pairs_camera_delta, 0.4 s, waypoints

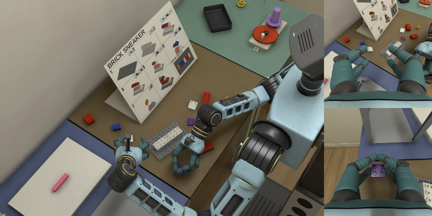R 61 216 1509, -48 87 11, -80 -49 35, 0, tips 19 -8 130, 19 6 130, -19 22 131, -19 -22 131. L -96 119 1414, 9 -36 93, 100 6 -7, 44, tips 19 30 131, 19 -30 131, -19 -31 131, -19 30 131. Base. Camera 1446, -2 -56 -83

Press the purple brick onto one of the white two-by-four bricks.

R: position x=-9 y=-16 z=-3 rotation rx=+0.0 ry=+1.0 rz=+1.4 thumb thumb_x=+0 thumb_y=+2 thumb_z=-1 index index_x=+0 index_y=-3 index_z=-2 middle middle_x=+0 middle_y=-5 middle_z=-1 ring ring_x=+0 ring_y=+5 ring_z=-2 | L: position x=+0 y=+0 z=+0 grip=+1 thumb thumb_x=+0 thumb_y=+0 thumb_z=+0 index index_x=+0 index_y=-1 index_z=+0 middle middle_x=+0 middle_y=+0 middle_z=+0 ring ring_x=+0 ring_y=+0 ring_z=+0
